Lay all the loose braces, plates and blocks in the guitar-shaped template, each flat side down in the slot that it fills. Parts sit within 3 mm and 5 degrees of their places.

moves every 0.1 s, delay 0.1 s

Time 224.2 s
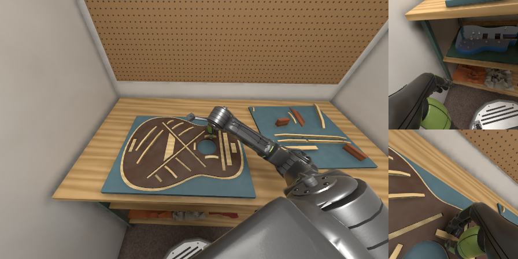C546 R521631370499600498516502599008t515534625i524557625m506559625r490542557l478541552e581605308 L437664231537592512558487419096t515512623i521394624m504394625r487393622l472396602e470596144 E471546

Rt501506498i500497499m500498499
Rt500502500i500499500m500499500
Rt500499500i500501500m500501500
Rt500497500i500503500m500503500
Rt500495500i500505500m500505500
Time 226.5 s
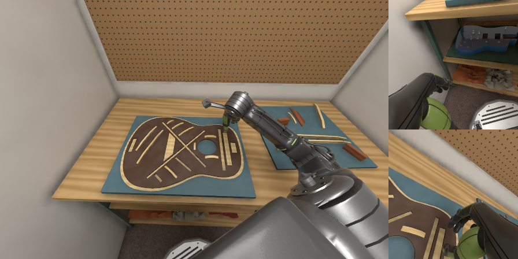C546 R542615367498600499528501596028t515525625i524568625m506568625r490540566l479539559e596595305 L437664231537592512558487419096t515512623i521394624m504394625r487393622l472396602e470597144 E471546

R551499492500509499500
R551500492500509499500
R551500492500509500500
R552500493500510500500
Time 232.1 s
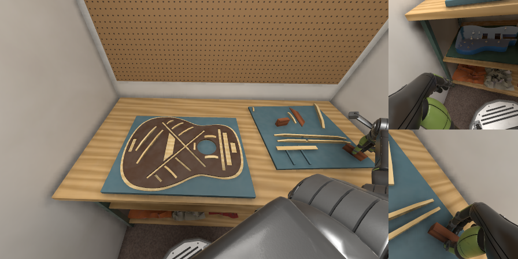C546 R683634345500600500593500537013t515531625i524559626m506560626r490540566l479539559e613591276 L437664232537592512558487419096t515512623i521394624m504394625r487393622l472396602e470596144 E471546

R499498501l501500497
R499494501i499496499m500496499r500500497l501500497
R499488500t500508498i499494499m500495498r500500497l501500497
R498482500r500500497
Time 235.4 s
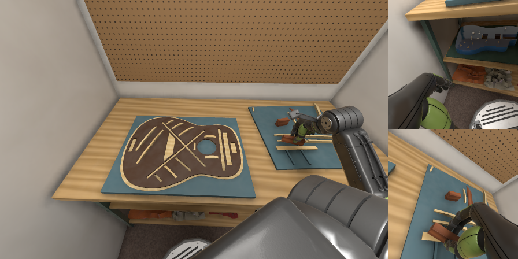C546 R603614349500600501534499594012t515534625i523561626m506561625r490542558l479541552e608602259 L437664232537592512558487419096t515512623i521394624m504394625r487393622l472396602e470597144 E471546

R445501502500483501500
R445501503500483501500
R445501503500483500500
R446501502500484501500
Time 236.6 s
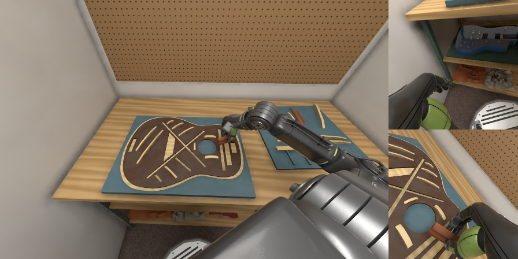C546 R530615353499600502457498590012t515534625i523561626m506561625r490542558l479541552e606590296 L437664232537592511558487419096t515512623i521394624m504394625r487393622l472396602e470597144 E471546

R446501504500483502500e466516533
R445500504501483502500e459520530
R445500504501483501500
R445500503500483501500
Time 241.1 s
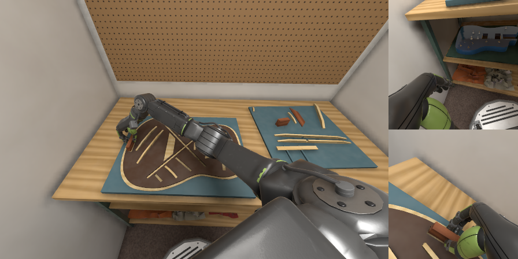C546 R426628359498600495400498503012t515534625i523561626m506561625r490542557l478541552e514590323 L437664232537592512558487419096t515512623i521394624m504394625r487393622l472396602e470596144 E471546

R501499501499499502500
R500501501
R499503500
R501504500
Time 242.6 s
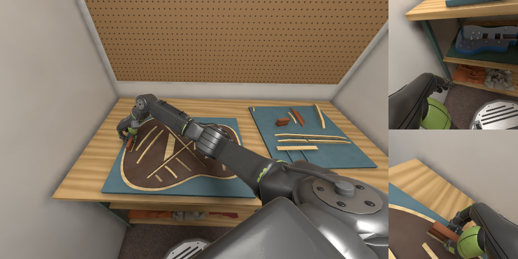C546 R426628359496600495400496502012t516534625i523561626m506561625r490542557l478541552e515590323 L437664232537592512558487419096t515512623i521394624m504394625r487393622l472396602e470596144 E471546

R502499501500499501500
R501501501
R500503500
R500503499
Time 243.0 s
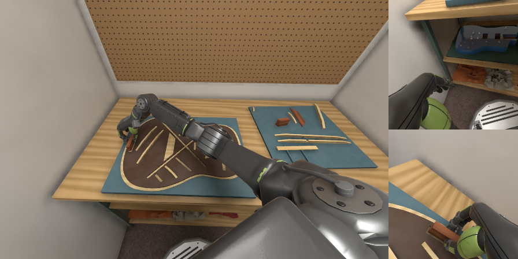C546 R427628360495600495400495501012t516534625i523561626m506561625r490542557l478541552e515590323 L437664231537592511558487419096t515512623i521394624m504394625r487393622l472396602e470596144 E471546

R501504499
R501504500
R500504500
R500504501
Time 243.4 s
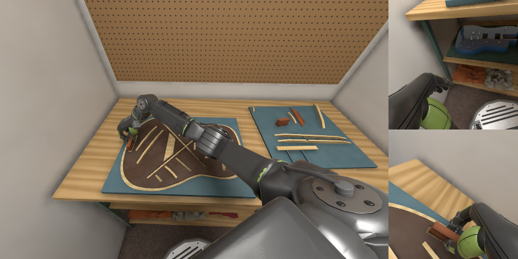C546 R426628359494600495400495501012t515534625i523561626m506561625r490542557l478541552e515591323 L437664231537592512558487419096t515512623i521394624m504394625r487393622l472396602e470596144 E471546

R501504502
R501503501
R501503499
hold
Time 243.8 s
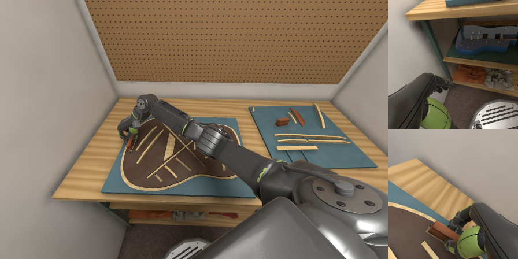C546 R426629360495600495400495501012t516534625i523561626m506561625r490542557l478541552e515590323 L437664232537592512558487419096t515512623i521394624m504394625r487393622l472396602e470596144 E471546

hold
hold
R500501499498500499500
R500500498497501498500
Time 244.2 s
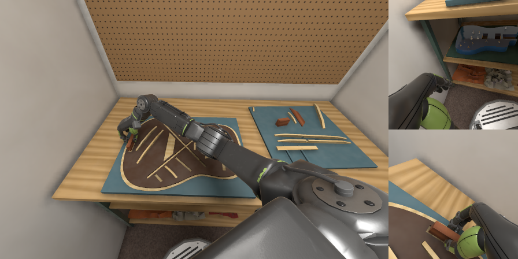C546 R427629360495600494400495501012t515534625i523561626m506561625r490542557l478541552e515591323 L437664231537592512558487419096t515512623i521394624m504394625r487393622l472396602e470596144 E471546

R499502498
R499503499
R501504499
R502505500
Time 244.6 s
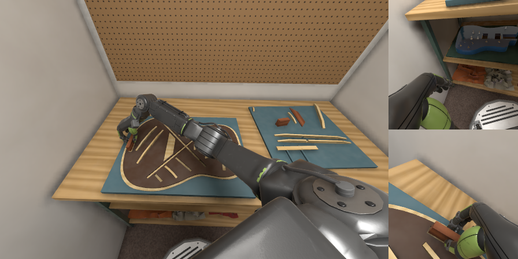C546 R426629359496600492400496502012t515534625i523561626m506561625r490542557l478541552e514590323 L437664231537592512558487419096t515512623i521394624m504394625r487393622l472396602e470596144 E471546

R500505500
R499504501
hold
R501503502
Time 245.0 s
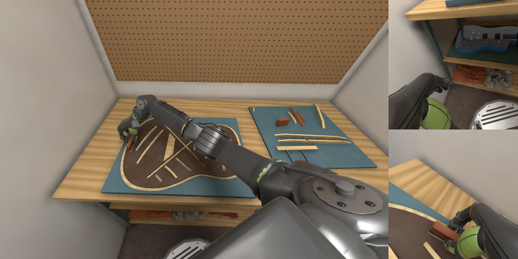C546 R426630359496600492400496502012t516534625i523561626m506561625r490542557l478541552e514590323 L437664232537592512558487419096t515512623i521394624m504394625r487393622l472396602e470596144 E471546

R501503501
hold
R500502500t499509497
hold
hold
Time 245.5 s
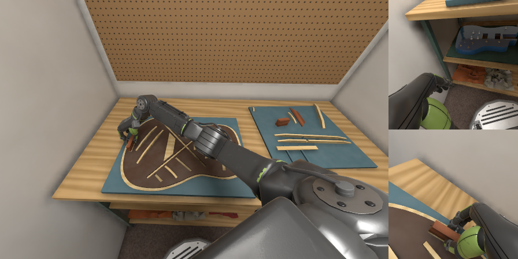C546 R426630359496600492400496502012t516534625i523561626m506561625r490542557l478541552e514590323 L437664232537592512558487419096t515512623i521394624m504394625r487393622l472396602e470596144 E471546

R500500500499500496500
R499499501499501492500
R498500501499501494500
R499503500
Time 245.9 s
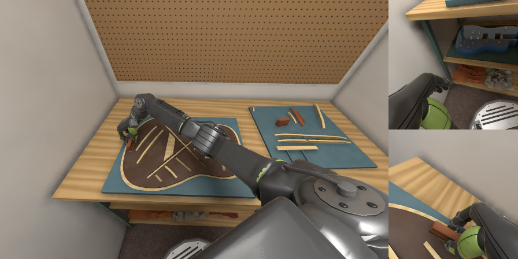C546 R426630359502600491400502503012t515534625i523561626m507561625r490542557l478541552e511587323 L437664231537592511558487419096t515512623i521394624m504394625r487393622l472396602e470596144 E471546

R501504500
R502504500
R501504500
R500504501
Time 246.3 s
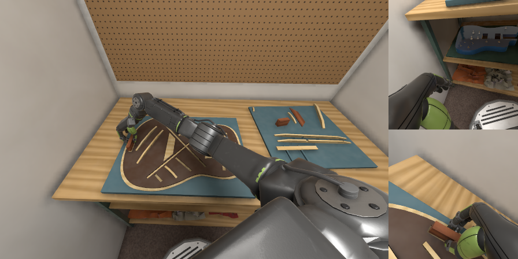C546 R426630359503599490400504503012t515534625i523560626m507561625r490542557l478541552e510586323 L437664232537592512558487419096t515512623i521394624m504394625r487393622l472396602e470596144 E471546

R500504501
R501504502
R502504501
R501503500
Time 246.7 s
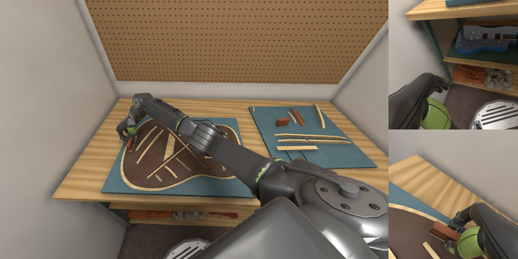C546 R426630360503599490400504503012t515534625i523560626m507561625r490542557l478541552e509586323 L437664232537592512558487419096t515512623i521394624m504394625r487393622l472396602e470596144 E471546

hold
hold
R501501499500501503500
R502499499499503505500
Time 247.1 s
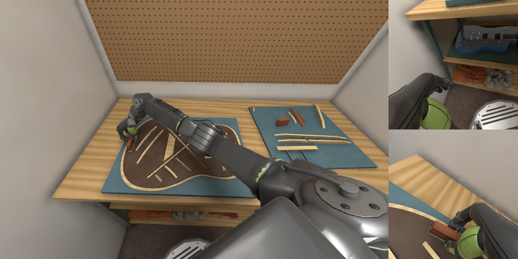C546 R426630360503600491400503503012t515534625i523560626m507561625r490542557l478541552e509586322 L437664231537592512558487419096t515512623i521394624m504394625r487393622l472396602e470596144 E471546

R501500499499502504500
R500503499500501502500
R501503499
R502503500
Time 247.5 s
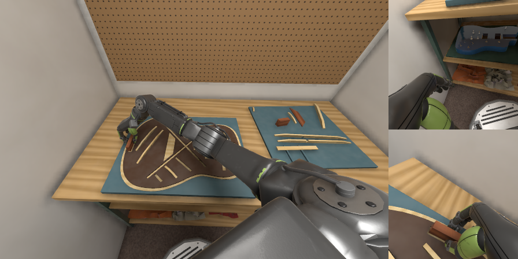C546 R426630359498599490400498506012t514534624i523561626m507561625r490542557l478541552e512589322 L437664231537592512558487419096t515512623i521394624m504394625r487393622l472396602e470596144 E471546

hold
R500503501t502508498m499495498
R500503502
R501503502
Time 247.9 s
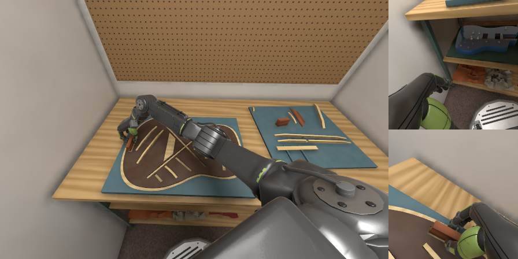C546 R426630359498599490400498506012t515534624i523560626m506561625r490542557l478541552e513589322 L437664231537592512558487419096t515512623i521394624m504394625r487393622l472396602e470596144 E471546

hold
R501503500
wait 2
R502504500t500506499m500497500
R502505500t500502500i500499500m500499500
R501504500t500499500i500501500m500501500
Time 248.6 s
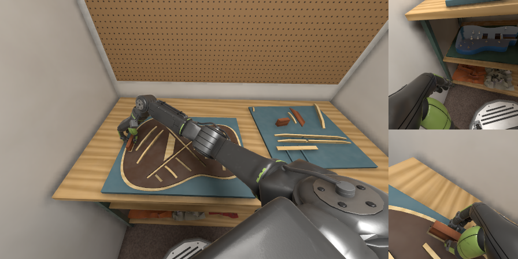C546 R426631359498599490400498506012t515534625i523561626m506561626r490542557l478541552e513589322 L437664231537592512558487419096t515512623i521394624m504394625r487393622l472396602e470596144 E471546

R501500500t500497500i500503500m500503500
R501494500t500495500i500505500m500506500
R500489500t500494500i500506500m500506500r500499504l500498502
R500492500m500503500l501498503
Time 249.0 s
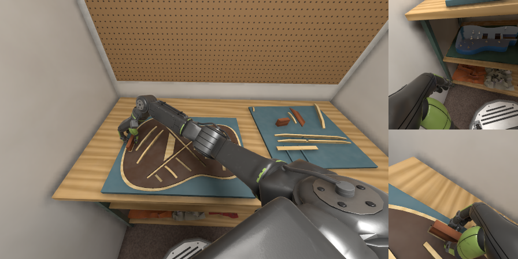C546 R427630359498599490400499506019t515530625i523564626m506565626r490542557l478541552e513589322 L437664231537592511558487419096t515512623i521394624m504394625r487393622l472396602e470596144 E471546

Rl500499506
Rr500500502
Rr500500502
R500499499t500499500i500501500m500501500r500500502
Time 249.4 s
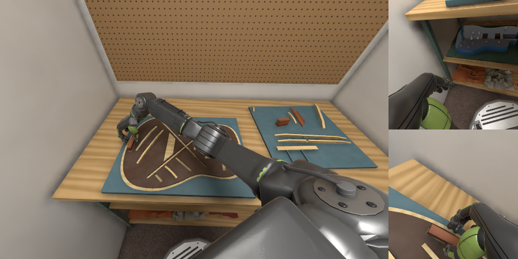C546 R426628360498599490400499506027t515526625i523568626m506568625r490541562l478539558e513588323 L437664231537592511558487419096t515512623i521394624m504394625r487393622l472396602e470596144 E471546

R500494500r500500502l501500501
R501487500r500500502
R502480498501499500500
R502477496503499499500
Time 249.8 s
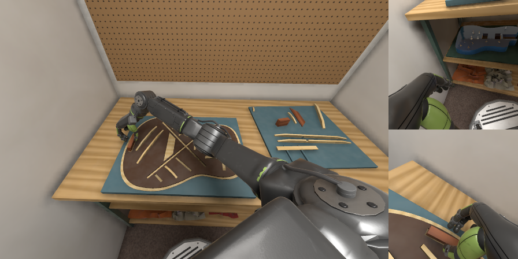C546 R426625359498599490400498506028t515525625i524569626m506568626r490541564l479539559e513588323 L437664231537592511558487419096t515512623i521394624m504394625r487393622l472396602e470596144 E471546

R502485496505498499500r500499501
R502496496507498499500
R502505497505498499500
R501507498503499499500
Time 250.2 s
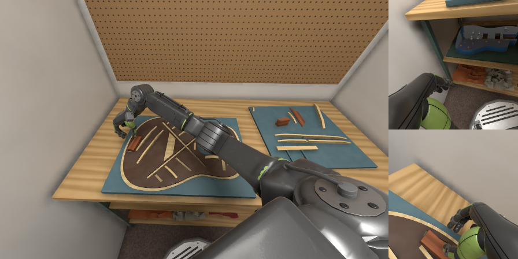C546 R427619358499600497400499504028t515525625i524569626m506569626r490540566l479539559e515587325 L437664231537592512558487419096t515512623i521394624m504394625r487393622l472396602e470596144 E471546

R501506499
hold
hold
hold
R500496500
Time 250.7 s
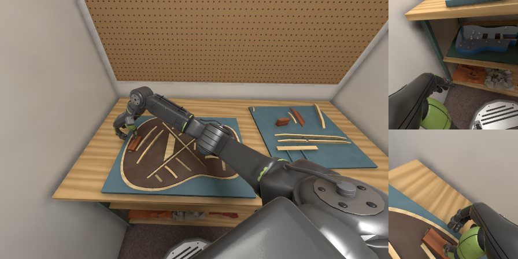C546 R427620358500600500400500503028t515525625i524569626m506569626r490540566l479539559e516588324 L437664231537592511558487419096t515512623i521394624m504394625r487393622l472396602e470596144 E471546

R500491500
R500490500
R501493500
R501496500
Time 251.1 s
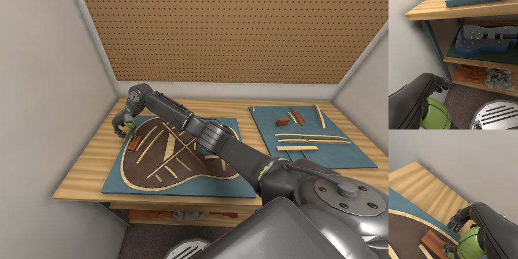C546 R427617358500600500400500503028t515525625i524569626m506569626r490540566l479539559e516587325 L437664231537592511558487419096t515512623i521394624m504394625r487393622l472396602e470596144 E471546

hold
R500500500
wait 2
B498497501
B493491503
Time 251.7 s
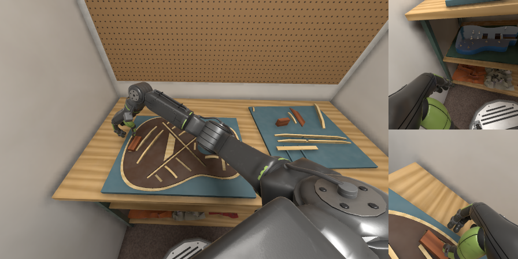C546 R427616358500600500400500503028t515525625i524569626m506569626r490540566l479539559e516587325 L437664231537592511558487419096t515512623i521394624m504394625r487393622l472396602e470596144 E471546

B488485505
B484479508
B480473510
B476467511
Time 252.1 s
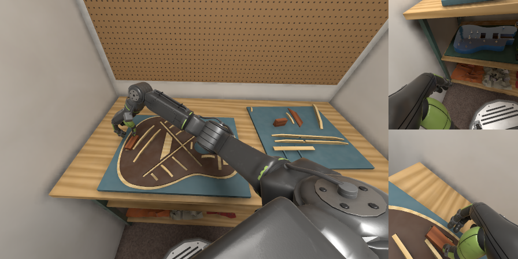C546 R430617356500600500400500502028t515525625i524569626m506569626r490540566l479539559e518587324 L441665229537592512559487420096t515512623i521394624m504394625r487393622l472396602e475597142 E471546

B472462513
B469458515
B466454517
B463450518
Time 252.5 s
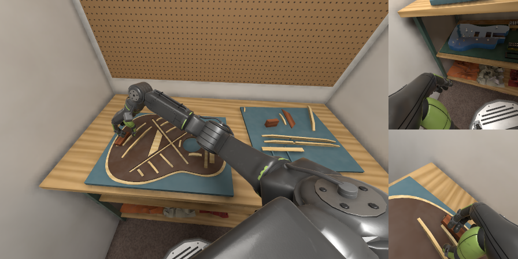C546 R426621355500600500400500503028t515525625i524569626m506569626r490540566l479539559e514591322 L436669228537592511558487419096t515512623i521394624m504394625r487393622l472396602e469601141 E471546

B462447518
B460445519
B459444520
B458443520
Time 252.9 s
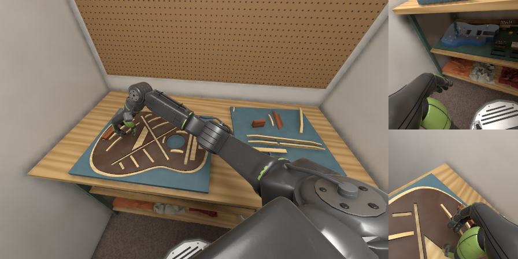C547 R431620354500600500400500500028t515525625i524569626m506569626r490540566l479539559e523591323 L444668228537592513560487421096t515512623i521394624m504394625r487393622l472396602e485600140 E471546

B458443520
B458443520
B459444520
B461446519
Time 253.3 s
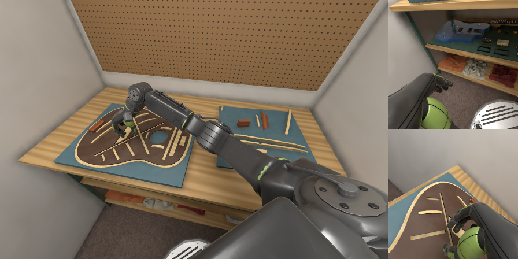C546 R433614355500600500400500502028t515525625i524569626m506569626r490540566l479539559e521585323 L443662229537592512558487420096t515512623i521394624m504394625r487393622l472396602e477595142 E471546

B462448518
B465452517
B468456516
B471461514
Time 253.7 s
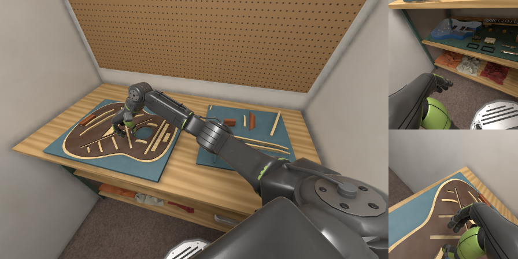C546 R434614355500600500400500500028t515525625i524569626m506569626r490540566l479539559e524584324 L446662228537592512560487421096t515512623i521394624m504394625r487393622l472396602e485594141 E471546

B474466512
B478471510
B482476509
B487482507
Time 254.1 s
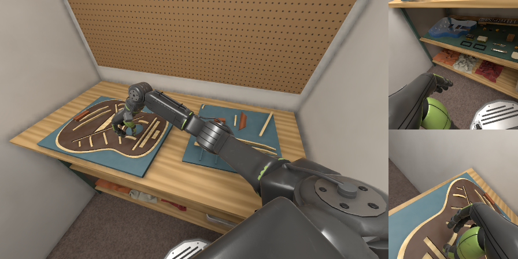C546 R429616357500600500400500502028t515525625i524569626m506569626r490540566l479539559e517587325 L439664230537592512558487420096t515512623i521394624m504394625r487393622l472396602e473597143 E471546

B492489504
B496495501
hold
hold
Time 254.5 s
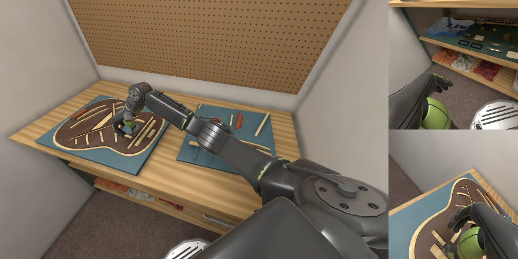C546 R428611359500600500400500503028t515525625i524569626m506569626r490540566l479539559e515582326 L437659233537592511558487419096t515512623i521394624m504394625r487393622l472396602e470591145 E471546

hold
hold
hold
Re504495504
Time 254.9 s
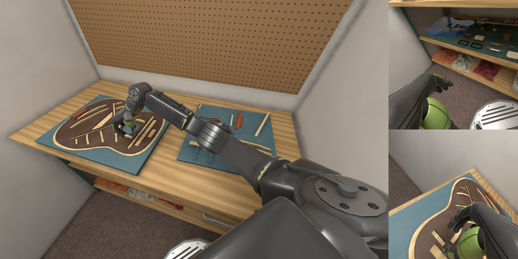C546 R427616360500600500400500504028t515525625i524569626m506569626r490540566l479539559e515586327 L436664234537592511557487419096t515512623i521394624m504394625r487393622l472396602e469596146 E471546

R500501499e509488510
Re511483512
Re510482511
R501501499e508481511
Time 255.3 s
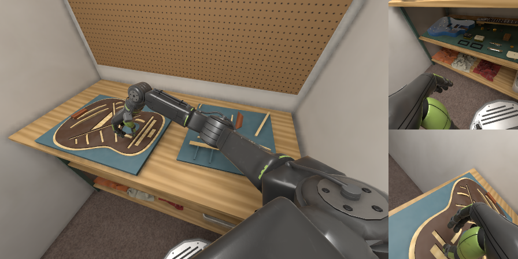C546 R427615360500600500400500504028t515525625i524569626m506569626r490540566l479539559e519579331 L436664234537592511557487419096t515512623i521394624m504394625r487393622l472396602e469596146 E471546

Re507481510
R501501499499500500500e504479509
Re504477508
Re504480506
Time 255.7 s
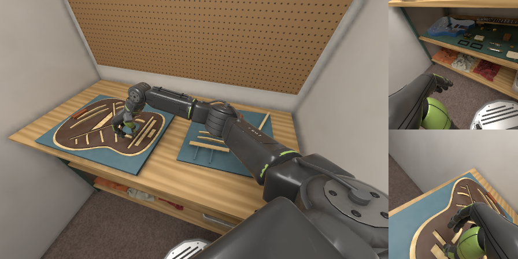C546 R427616360500600500400500504028t515525625i524569626m506569626r490540566l479539559e521573334 L436664234537592511557487419096t515512623i521394624m504394625r487393622l472396602e469596146 E471546

R501501500e503479505
Re501479504
Re500478503
Re498483502
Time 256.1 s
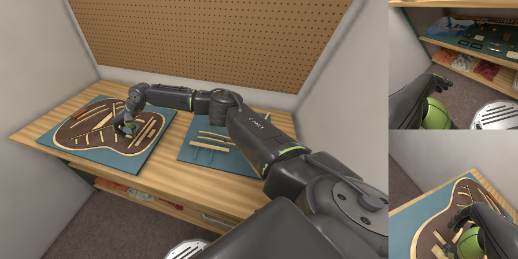C546 R427616360500600500400500504028t515525625i524569626m506569626r490540566l479539559e522561336 L436664234537592511557487419096t515512623i521394624m504394625r487393622l472396602e469596146 E471546

R501501500
hold
hold
hold
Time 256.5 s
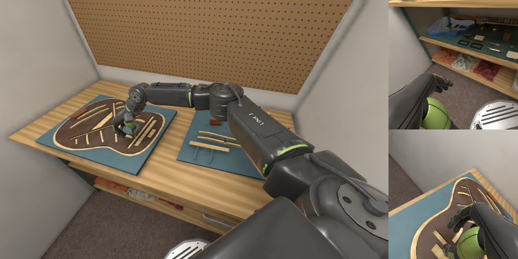C546 R427616360500600500400500504028t515525625i524569626m506569626r490540566l479539559e522560337 L436664234537592511557487419096t515512623i521394624m504394625r487393622l472396602e469596146 E471546

R509500499500497500500t500502500i500497500m500498500
R519500499500494500500t501507498i500496499m500497499l500500499
R530500500500491500500t500504500i500496500m500496500l500499500
R537501500499489500500t500504499i500497499m500499499
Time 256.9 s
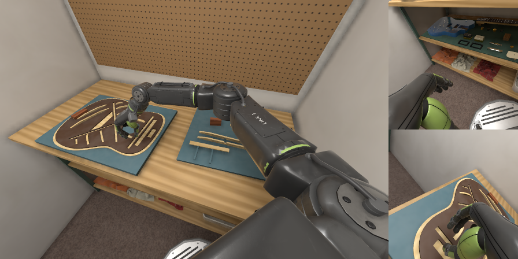C546 R431616360500600500400500499024t515528624i524566626m506567625r490540566l479539559e526560338 L436664234537592511557487419096t515512623i521394624m504394625r487393622l472396602e469596146 E471546

R544501500499486500500t500500501i500499500m500498500l500500501e538502505
R549500499499485500500e539502504
R551499499500484500500t500499500e539502502
R551500499500484500500e539502499
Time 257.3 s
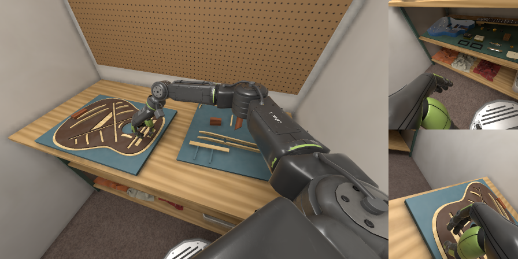C546 R450611359500600500402500479019t515530625i524564625m506564625r490540566l478539560e543556339 L437659233537592511558487419096t515512623i521394624m504394625r487393622l472396602e470591145 E471546

R550501499499484500500
R550500499499484500500
R550500499499484500500
R551500500499484499500
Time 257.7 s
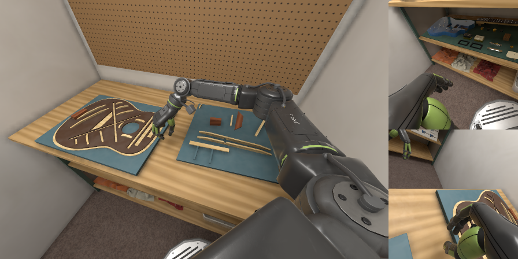C546 R475611358500600501411500454019t515530624i524564625m506564625r490540566l478539560e563558338 L437659233537592511558487419096t515512623i521394624m504394625r487393622l472396602e470591145 E471546

R550500500499484499500e527497493
R550501499499484500500e527497492
R550501500499484500500e526497491
R551501500499484499500
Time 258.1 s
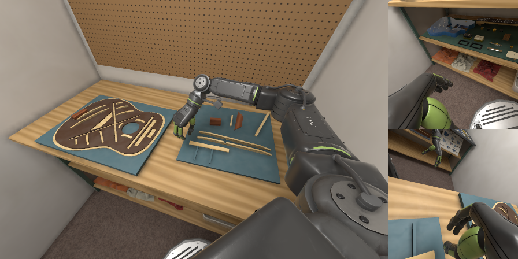C546 R494611358500600500423500437019t515530624i524564625m506564625r490540566l478539560e572558335 L437659233537592511558487419096t515512623i521394624m504394625r487393622l472396602e470591145 E471546

R550500500500484499500
R550501499500484500500
R550500500500484500500
R550501500499484499500
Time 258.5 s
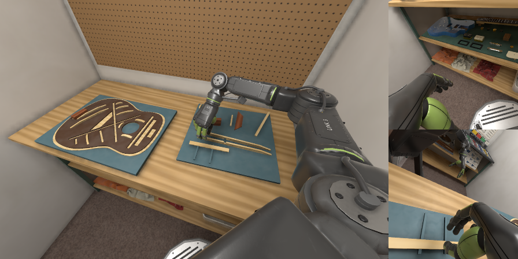C546 R516611358500600500440500420019t515530624i524564625m506564625r490540566l478539560e582557331 L437659233537592511558487419096t515512623i521394624m504394625r487393622l472396602e470591145 E471546

R550504500499484499500
R548506500500485499500e517495489
R541511500500487499500e512497492
R531515500500490499500e508501494
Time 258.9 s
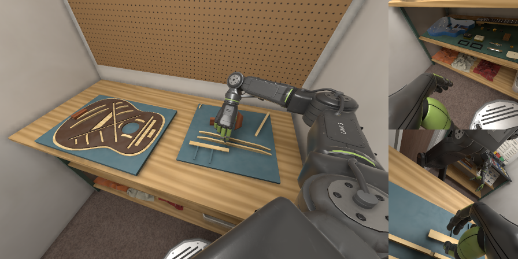C546 R538612358500600500460500408019t515530624i524564625m506564625r490540566l478539560e590556326 L437659233537592511558487419096t515512623i521394624m504394625r487393622l472396602e470591145 E471546

R518517499499494499500e502503499
R507515500
R500509500
R499503500
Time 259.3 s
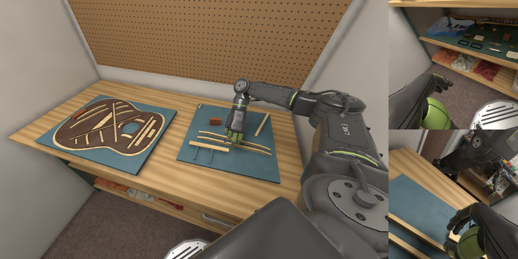C546 R547619358501600500470500405019t515530624i524564625m506564625r490540566l478539560e592556324 L437659233537592511558487419096t515512623i521394624m504394625r487393622l472396602e470591145 E471546

hold
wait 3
R498500500
hold
hold
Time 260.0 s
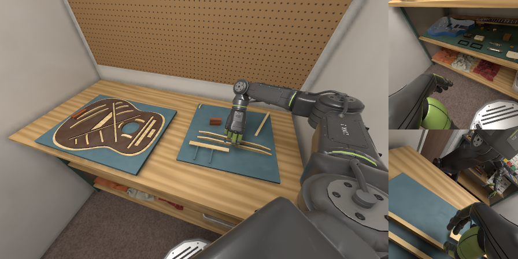C546 R546619358501600500469500405019t515530624i524564625m506564625r490540566l478539560e592556325 L437659233537592511558487419096t515512623i521394624m504394625r487393622l472396602e470591145 E471546

R499501499
hold
R500501500
R503505502501500501500
